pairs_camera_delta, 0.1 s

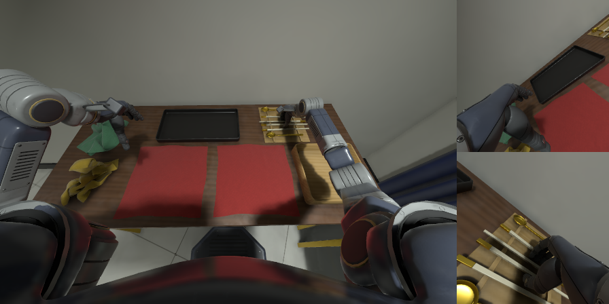R 297 -161 819, 0 53 85, -2 -85 53, 36, tips 15 23 124, 21 74 125, 4 73 125, -12 74 122, -28 76 109. L -298 -66 475, 0 54 84, 0 84 -54, 96, tips 15 12 123, 21 -106 124, 4 -106 125, -13 -107 122, -28 -104 102. Base. Head 0 57. Camera 625, 0 -54 -84

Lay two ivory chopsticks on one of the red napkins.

R: position x=+0 y=+4 z=+4 rotation rx=-1.0 ry=-0.1 rz=+0.1 grip=-16 thumb thumb_x=+1 thumb_y=+12 thumb_z=-3 index index_x=+0 index_y=-7 index_z=-1 middle middle_x=+0 middle_y=-3 middle_z=-1 ring ring_x=+0 ring_y=-4 ring_z=+0 little little_x=+0 little_y=-4 little_z=+0 | L: position x=+0 y=-1 z=+0 | base forward=+0 left=+0 turn_left=+0.0
